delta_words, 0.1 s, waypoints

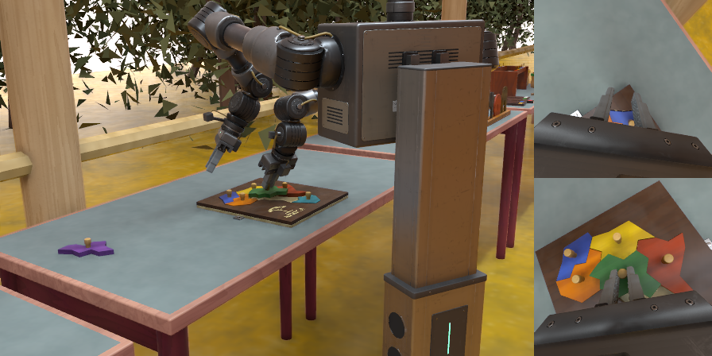R -8 498 1779, -34 83 43, 79 0 62, 15. L -182 423 1716, -52 85 -8, -15 0 99, 32. Base. Camera 558, -1 26 97, 100 2 0

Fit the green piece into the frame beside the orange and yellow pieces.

R down 8 tipaway 0 close 15 L right 0 tipaway 0 B500500499
